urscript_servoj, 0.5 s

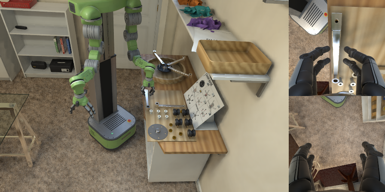R joints 52 -20 75 56 123 144 40, 325 -512 975, 0 0 -100, 86 52 0, 126, tips 18 -74 147, 18 74 147, -18 74 147, -18 -74 147. L joints -21 -14 30 88 132 132 18, 403 71 854, 0 0 -100, 70 71 0, 35, tips 18 26 147, 18 -25 147, -18 -26 146, -18 25 146. Torso joints 792. Base. Camera 1225 -994 1978, -47 59 -65, 74 67 7
servoj([0.9093, -0.3534, 1.3049, 0.9834, 2.1468, 2.5133, 0.6937]) # right
rq_move(0) # right
set_thumb([0.018, -0.074, 0.147]) # right
set_index([0.018, 0.074, 0.147]) # right
set_middle([-0.018, 0.074, 0.147]) # right
set_ring([-0.018, -0.074, 0.147]) # right
servoj([-0.3732, -0.2431, 0.5308, 1.5389, 2.2953, 2.3064, 0.3175]) # left
rq_move(184) # left
set_thumb([0.018, 0.026, 0.147]) # left
set_index([0.018, -0.025, 0.147]) # left
set_middle([-0.018, -0.026, 0.146]) # left
set_ring([-0.018, 0.025, 0.146]) # left
set_torso([0.792])
set_base([0.000, 0.000, 0.0000])

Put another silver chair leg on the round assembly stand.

servoj([-0.3744, -0.2009, 0.4086, 1.4959, 2.4209, 2.1053, 0.4441]) # left
rq_move(187) # left
set_thumb([0.018, 0.025, 0.146]) # left
set_index([0.018, -0.025, 0.146]) # left
set_middle([-0.018, -0.025, 0.146]) # left
set_ring([-0.018, 0.025, 0.147]) # left
set_base([0.000, 0.000, -0.0002])
